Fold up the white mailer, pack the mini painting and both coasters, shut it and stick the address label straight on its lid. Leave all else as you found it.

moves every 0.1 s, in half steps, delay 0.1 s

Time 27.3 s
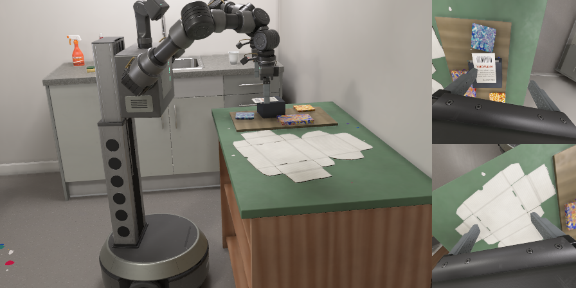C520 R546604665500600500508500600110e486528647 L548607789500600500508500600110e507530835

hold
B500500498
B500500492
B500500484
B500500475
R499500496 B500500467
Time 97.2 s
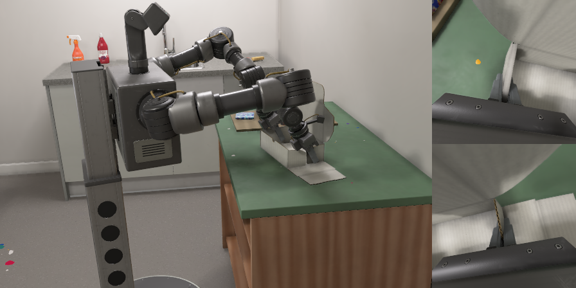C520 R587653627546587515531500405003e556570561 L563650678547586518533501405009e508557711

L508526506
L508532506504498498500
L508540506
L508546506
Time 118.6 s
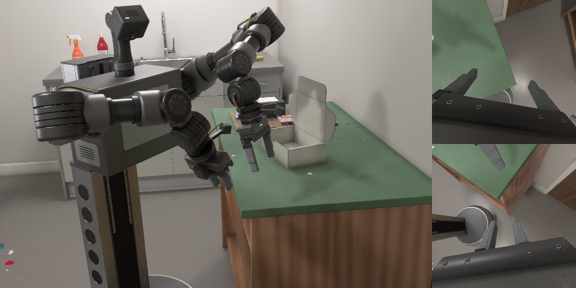C520 R492623513537586537573498432030e407555468 L526624546523596484444500417110e538533605

B494501408
B494501411
B494501411
B494501412
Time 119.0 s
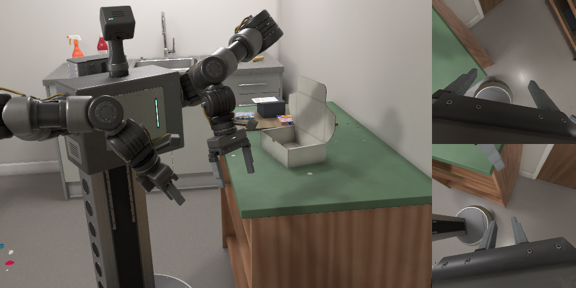C520 R466623500544586527556498417030e368555478 L506624524519596479427500432110e530533576

B494501416
B495501418
B495501422
B495501424
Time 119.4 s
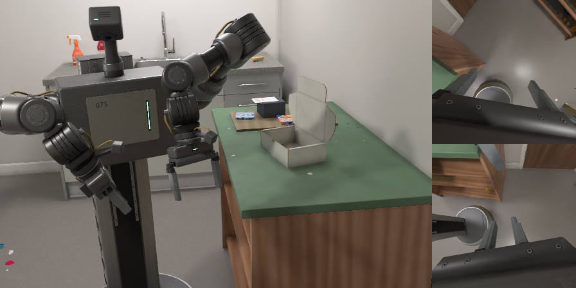C520 R436623494549586516534498406030e336555494 L480624508513596475413500451110e517533552

R502500500 B495501427
B496501431
B496501437
L502500500 B496501441
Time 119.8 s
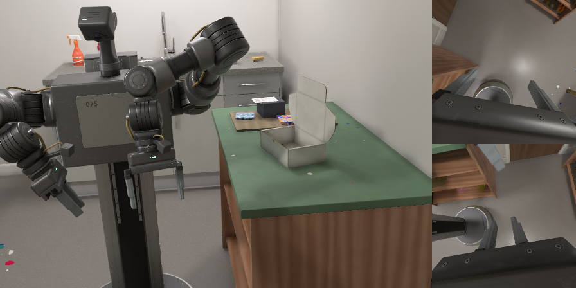C520 R409623494551586506514498401030e313555514 L456624498508596473405500470110e501533535

B496501445
B497501449
B497501456
R502500500 L502500500 B497501459
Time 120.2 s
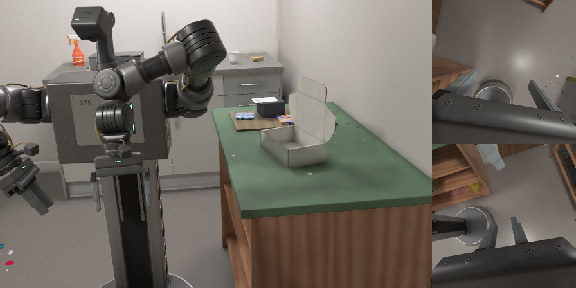C520 R390623497552586498499498400030e298555531 L437624495504596472401500485110e487533525

B498500467
B499500472
L504500501 B499500477
R502500499 B499500482
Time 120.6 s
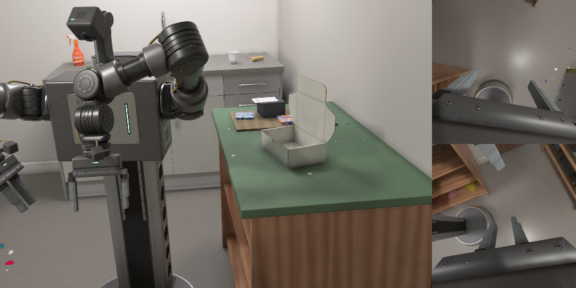C520 R379623501551586493490498401030e291555542 L425624494501596472400500494110e479533520

R503500501 B499500488
hold
B494500498
B483500500
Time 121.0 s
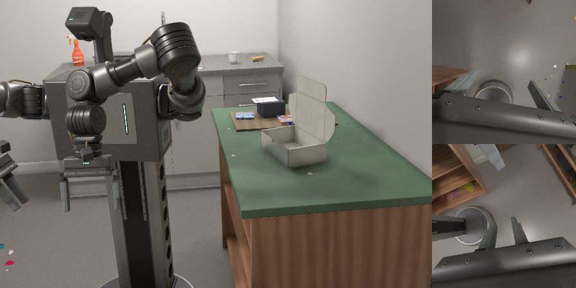C520 R376623503551586492487498401030e289555546 L422624494500596472400500497110e477533519

R501498502 B467500501
R501494508500500500500 B454500503
B444500504
B437500503
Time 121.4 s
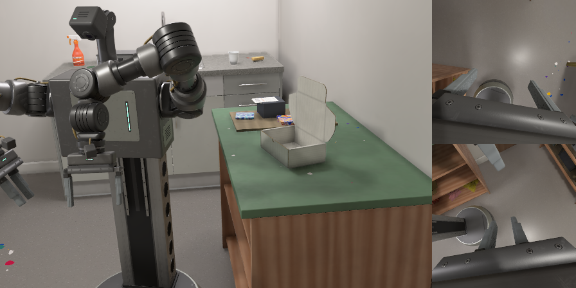C520 R377623516551586492486499401030e291555563 L423624508500596472400500498110e479533535

B436500502
B440500501
B446500501
B457500502
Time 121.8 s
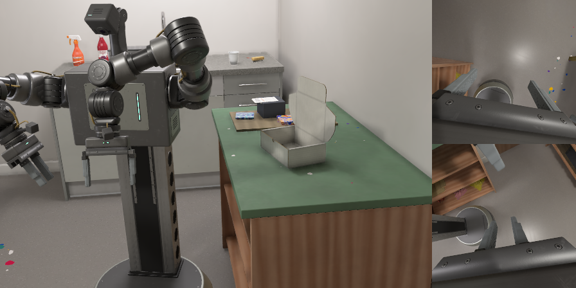C520 R380623542551586492486499401030e295555587 L426624533500596472400500498110e482533560

B472500502
B487500502
B497500504
B501500508
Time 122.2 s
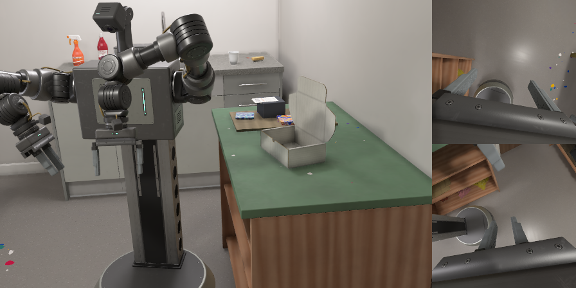C520 R383623552551586492487498401030e297555594 L429623544500596472400500497110e485533568

B501500514
B500500523
L504496505 B500500532
B499500540
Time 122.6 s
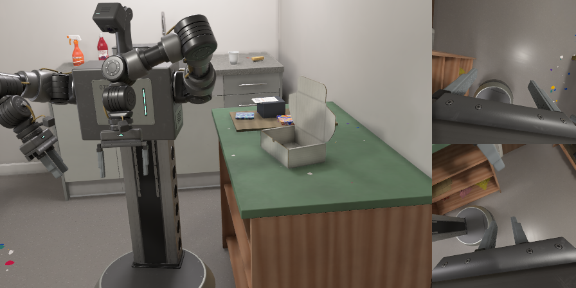C520 R389623550551586495492499400030e302555586 L435624544502596472400500492110e491533572

B500500546
R502500499 B500500553
B500500560
L502500502 B500500565
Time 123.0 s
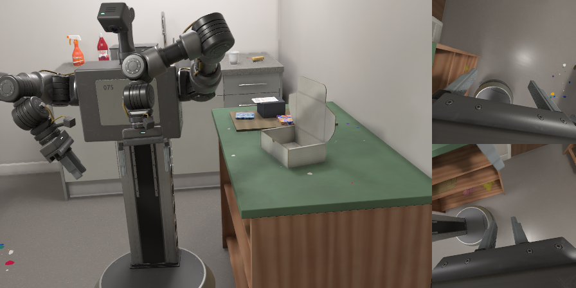C520 R406623546552586502506499400030e316555569 L453624547506596473402500478110e505533584

R504500501 B500500570
R502500500 B500500575
R502500500 L502500500 B499500580
B500500582
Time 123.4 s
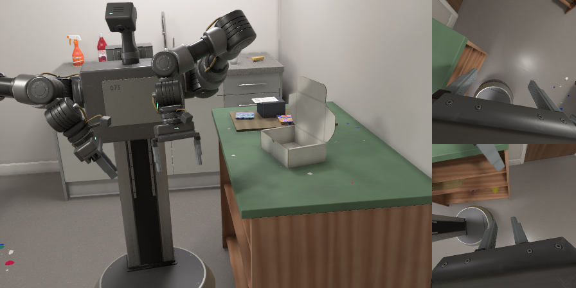C520 R432623546550586512526499403030e339555550 L478624556511596474409500459110e522533603

B500500586
B500500588
B499500588
B499500589
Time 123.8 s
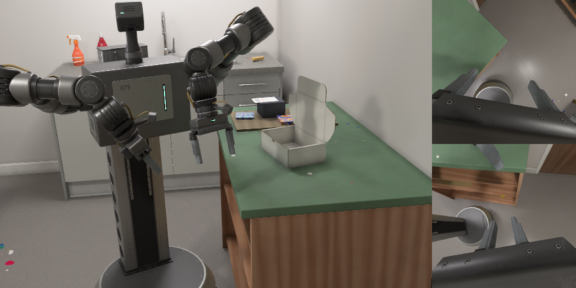C520 R462623553546586524549499413030e372555534 L504624574517596478421500438110e535533630

B500500591
B500500589
B500500589
B499500586
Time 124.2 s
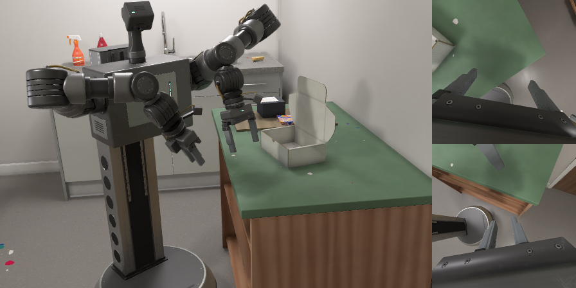C520 R491623567538586535569499428030e408555526 L526624598522596483439500421110e542533661

B500500583
B500500580
B500500575
B499500572
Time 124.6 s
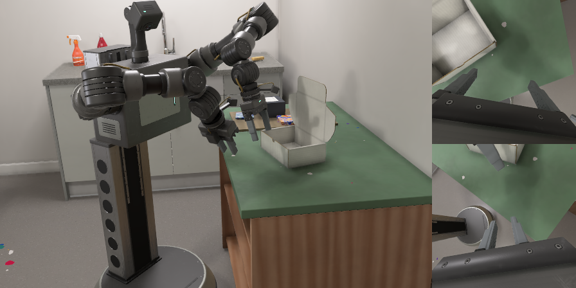C520 R513623587529586543584499446030e442555527 L540624625525596488459499409110e542533689

B499500566
B500500560
B500500554
L499500498 B500500547
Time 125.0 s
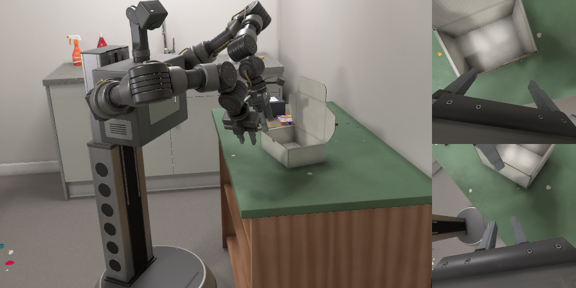C520 R527623605521586547592499462030e467555534 L547624648527596493477499403110e537533710

B500500540
R498500497 B500500532
L499500498 B500500525
B500500518
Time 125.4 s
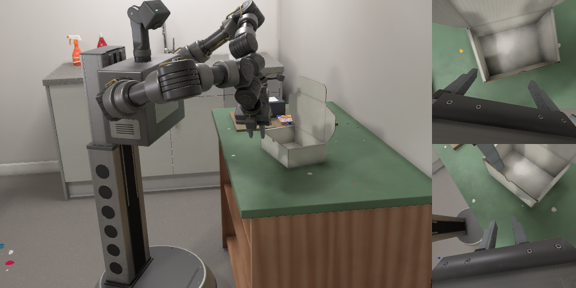C520 R534623617516586549596499472030e480555539 L549624661528596496487499401110e533533721

B500500511
R499500498 L501500497
hold
L499498498
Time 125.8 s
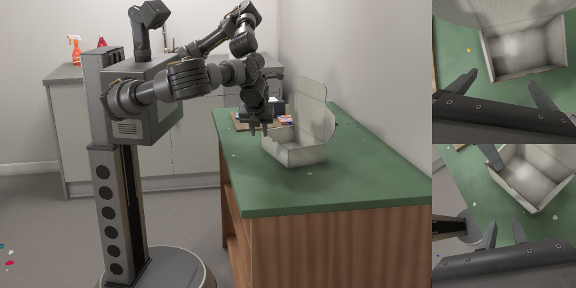C520 R535623620514586550597499475030e482555540 L549624665528596497490500400110e532533723

hold
hold
hold
L505502525
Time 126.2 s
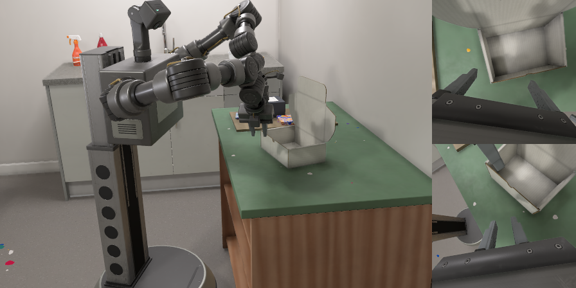C520 R535623620514586550597499475030e482555540 L549624664528596497490500400110e532533723

L509506550499498503500
L517510575500496504500
L521512587501496506500
L527514597501496506500
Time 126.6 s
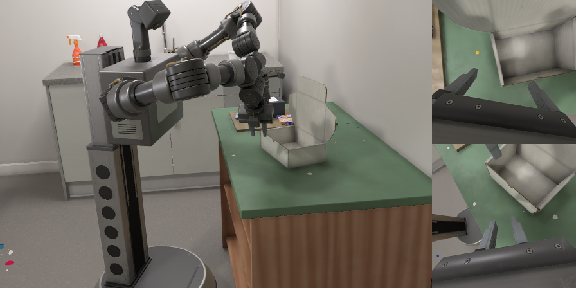C520 R535623620514586550597499475030e482556540 L552625677526597498492500400110e533535735

L529514601502496508500e499518597
L534516607500496509500e493520598
L539516611500496509500e488524598
L546518612500494509500e487530592
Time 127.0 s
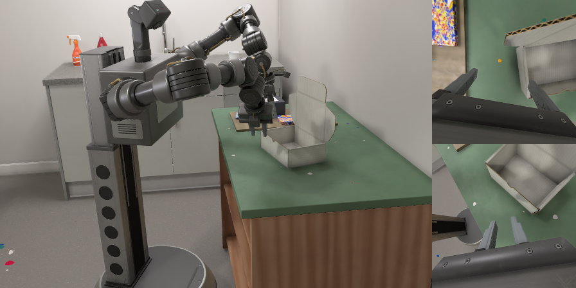C520 R535623620514586550597499475030e482555540 L559628699520598498495499400110e532539756

L552518609500494509500e486532581
L559518607501492511500e489530566
L565518599501492511500e492528548
L568518593501492511500e499526528
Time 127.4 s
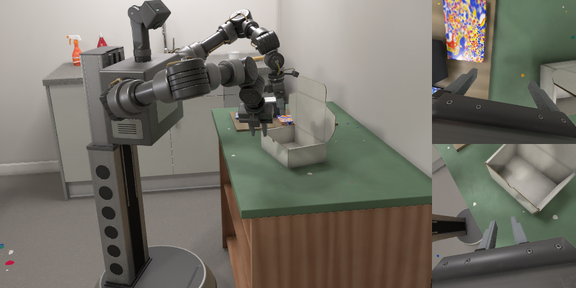C520 R535623620514586550597498475030e482555540 L572633723511599499500499400110e530545770

L569518587501492511500e505524513
L563514577501492511500e510518497
L557514569501494511500e514516488
L546510561500494509500
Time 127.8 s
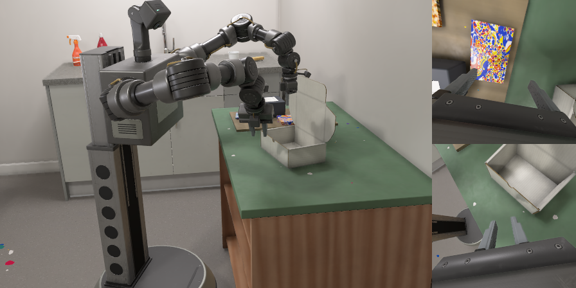C520 R535623620514586550597499475030e482556540 L584636737504600500505500400110e532550771

L532508553499494507500
L517504534500496504500
L505502513
hold
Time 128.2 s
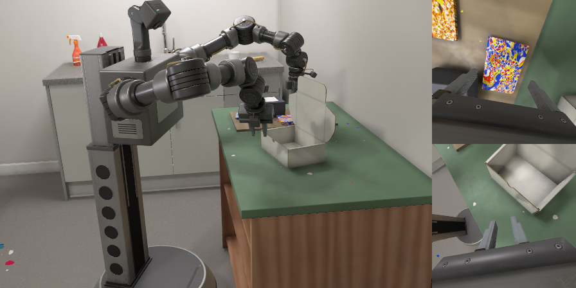C520 R535623620514586550597499475030e482555540 L588637744500600500507500400110e533552769

hold
hold
L499520503500498500500
L499542507
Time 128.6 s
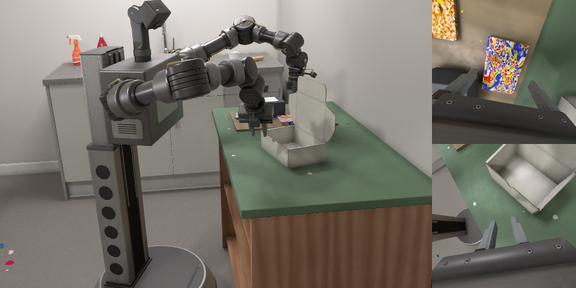C520 R535623620514586550597499475030e482555540 L588638744500600500508500400110e533552770

L497556506
L499556503e510542510
L500548500e509540509
L500536500
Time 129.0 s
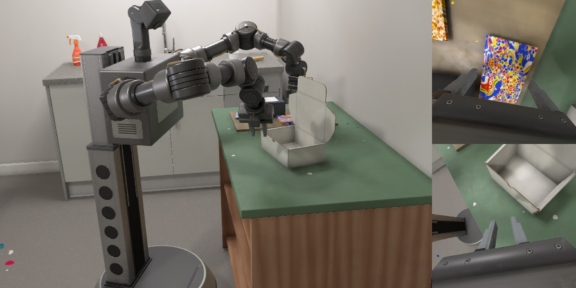C520 R535623620514586550597499475030e482555540 L588649745500600500508500400110e535560771

L500522500
L499512498
L500506500
hold
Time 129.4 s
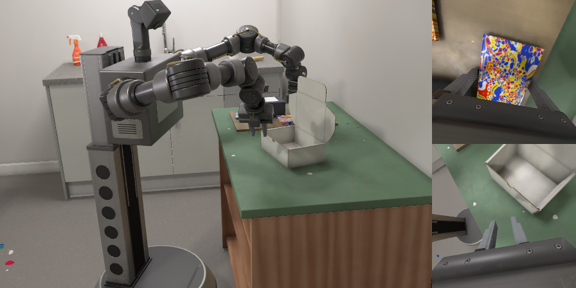C520 R535623620514586550597499475030e482555540 L588652745500600500508500400110e536562771

hold
L500498500500500500478
hold
hold
hold
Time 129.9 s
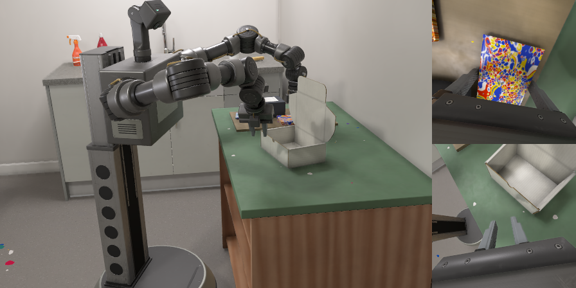C520 R535623620514586550597499475030e482555540 L588652745500600500508500400099e536562771

hold
L500500500500500500495
hold
hold
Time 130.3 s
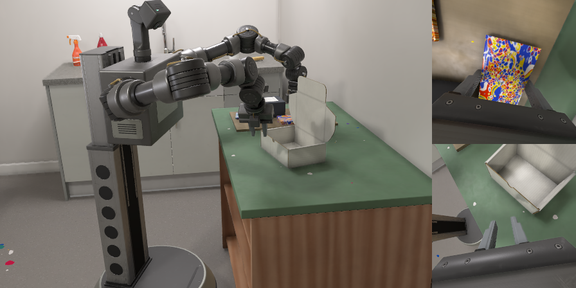C520 R535623620514586550597499475030e482555540 L588652745500600500508500400089e536562771

L500494500
L500486500
L499470498
L494458497
L476452481500506500500
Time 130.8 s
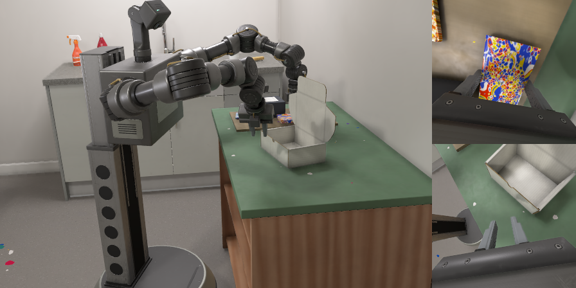C520 R535623620514586550597499475030e482555540 L588647745500600500508500400089e535559772

L454452466500514500500
L433456450500522500500
L422460443500528500500
L415462433501532502500e483464503
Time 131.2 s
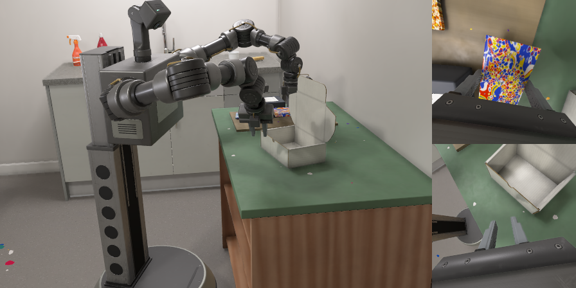C520 R535623620514586550597499475030e482555540 L578639737501600500497500400089e531553775

L411464426501536502500e487462493
L410466417501538502500e494464481
L413470409498542501500e500468468
L422476401499544503500e510468449
